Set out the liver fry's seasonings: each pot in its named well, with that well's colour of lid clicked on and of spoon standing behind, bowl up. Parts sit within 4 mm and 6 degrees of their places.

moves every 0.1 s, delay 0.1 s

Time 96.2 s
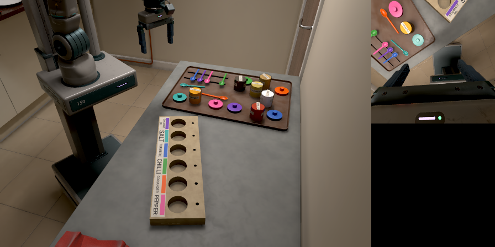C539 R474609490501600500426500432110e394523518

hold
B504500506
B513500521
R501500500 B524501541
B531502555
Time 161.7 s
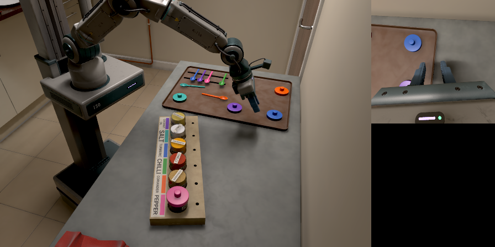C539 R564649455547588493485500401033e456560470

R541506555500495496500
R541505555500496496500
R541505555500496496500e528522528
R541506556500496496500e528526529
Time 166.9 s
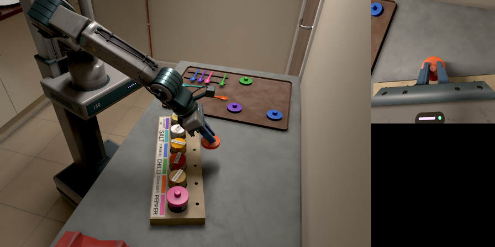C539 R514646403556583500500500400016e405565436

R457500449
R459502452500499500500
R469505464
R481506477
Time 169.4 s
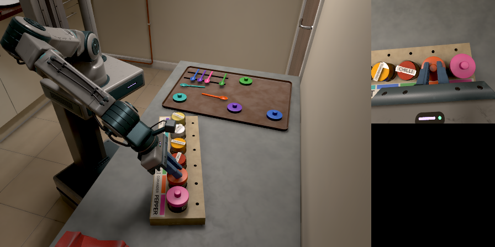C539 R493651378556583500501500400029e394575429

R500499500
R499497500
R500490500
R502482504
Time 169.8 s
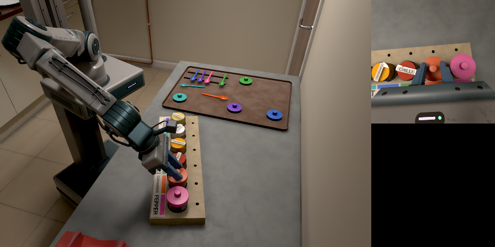C539 R493650378556583500501500400030e394575429

R510477521500501501500
R519477540500501503503e509471517
R527485555500501504500e517468521
R530495560500501504500
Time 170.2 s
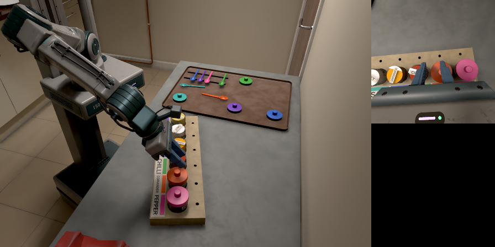C539 R499642389554584500500500400033e398564436

R530502561500501505500
R530505562500501506500
R530506562500501506500
R530507562500501506500
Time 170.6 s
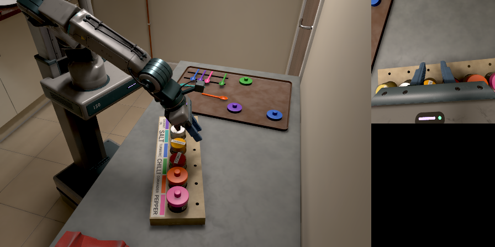C539 R511643414548588499498500400033e411553446

R530507562500501507500
R530507562500501507500
R530507561500502507500e540493528
R529507561501502507500e540497528
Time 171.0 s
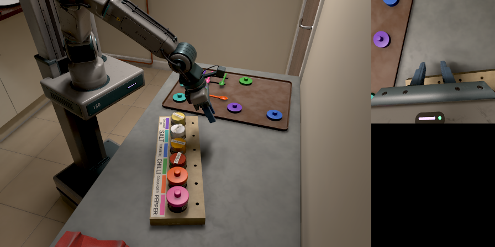C539 R524646439540592498497500400033e428548459

R529507561501502508500e541501528
R531507562500501507500e541504530
R530507562500501507500e540507529
R530507562500502507500e539511529
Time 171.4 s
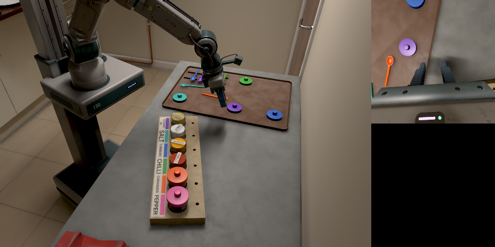C539 R536649464530595498494500400033e445549470

R530507561500502507500
R530507561500501506500
R530507562501501506500
R530507562501501506500
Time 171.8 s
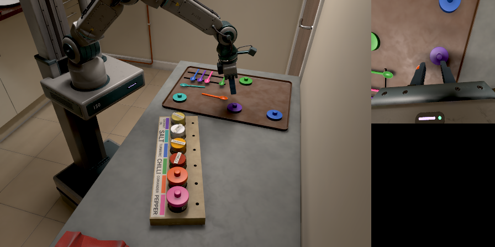C539 R549651489521598498492500400033e460556482

R531508562501501505500
R530509561500501505500
R529510559500501504500
R527511556500501503500
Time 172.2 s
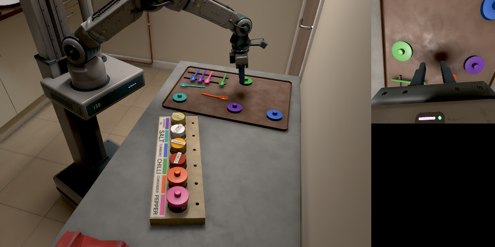C539 R561655514513599499490500400033e475568498

R520511542
R513510526500500501500
R506506511
hold
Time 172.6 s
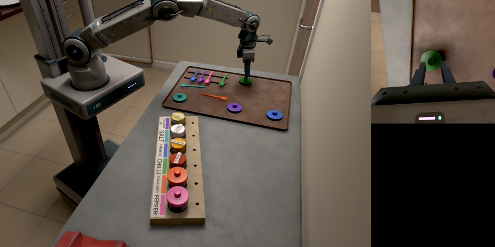C539 R568658529510599499489500401033e481576506

hold
hold
hold
hold
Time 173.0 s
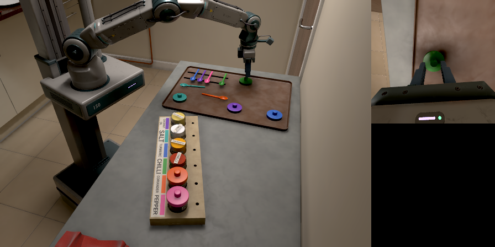C539 R569659530510599499490500401033e482577507

hold
R500499499
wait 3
R499506500
R499512499
R499516499e503507496
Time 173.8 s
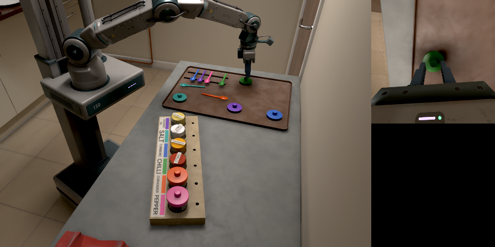C539 R569661530510599499490500401033e482578507

R499514499
R499510500
R500506501
hold
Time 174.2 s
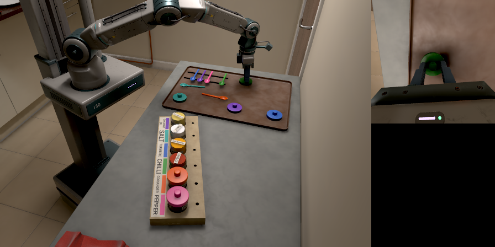C539 R568666530510599499489500401033e483580506

R500501500
hold
R500500500500500500467
hold
hold
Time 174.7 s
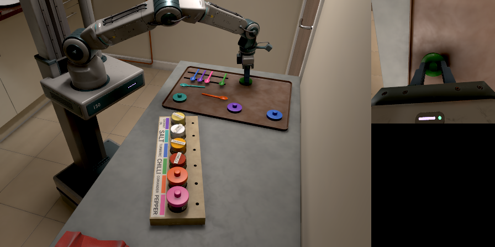C539 R569666530510599499489500401017e483580506

hold
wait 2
R498491498
R496482493
R487474477
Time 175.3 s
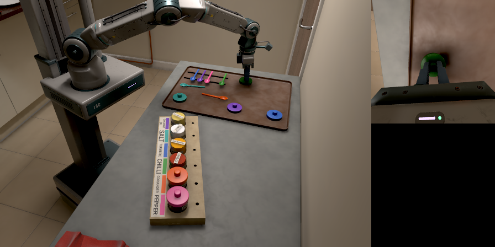C539 R568663529510599499490500401016e482578505

R478474460
R471478446501499500500
R467484442
R466489440500499501500e469473461
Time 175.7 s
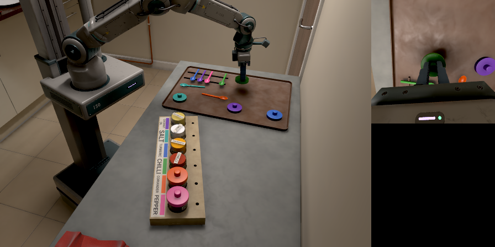C539 R557654510511599499491500400016e471564492

R466491441500499501500
R467493440500498500500
R467493440500498500500
R466492440
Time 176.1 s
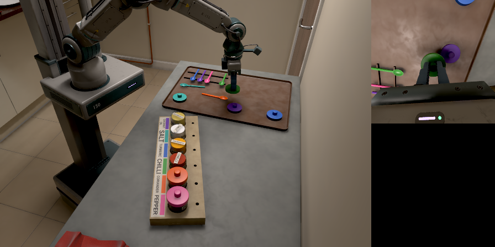C539 R543651485511599500493500400016e458555479

R466493440500499501500
R467493441500498500500e469491473
R467493441500498500500e469494473
R466493440500498500500
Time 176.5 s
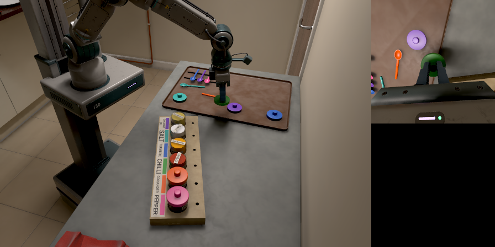C539 R530648461511599500495500400016e445551468

R466493440
R467494441500498501500
R467493441
R467493440500498500500
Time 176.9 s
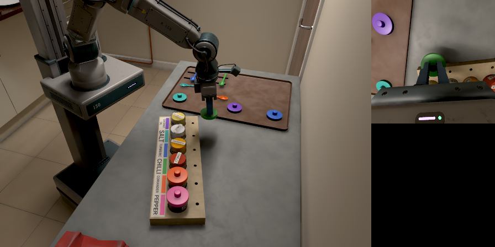C539 R516646437510599500498500400016e434550459

R467493440e474505478
R467496440
R467498440500499500500
R468501442
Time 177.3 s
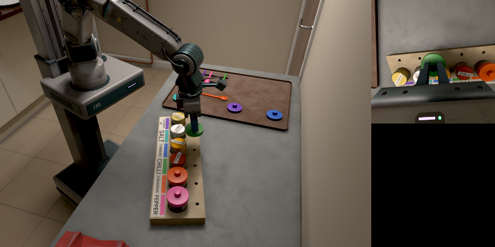C539 R502643413510599500499500400016e424553451

R470506447499499500500
R479512462499499500500
R488514478
R495510492
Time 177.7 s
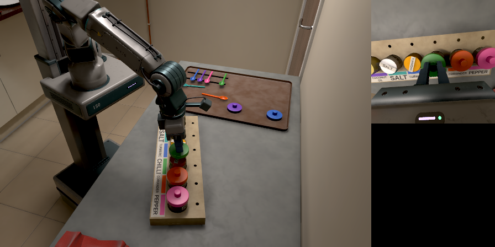C539 R493647397510599500501500400016e420557445

R499503498
hold
hold
hold
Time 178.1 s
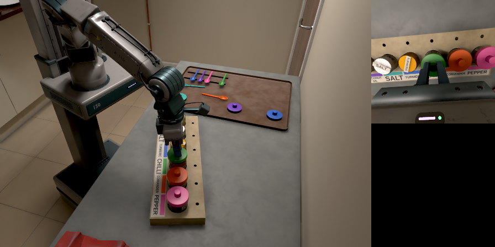C539 R492648396510599500501500400016e420558444

R500500500
R500501500
R500502500
R500504500
R500507500
R500509500
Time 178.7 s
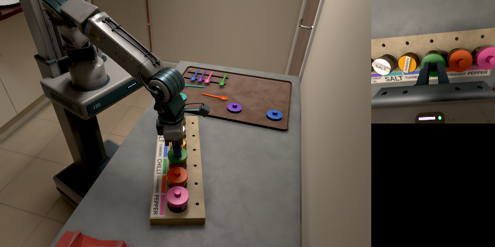C539 R492649396510599500501500400016e420559444

R500510500
R500510500
R500510500
R500513500
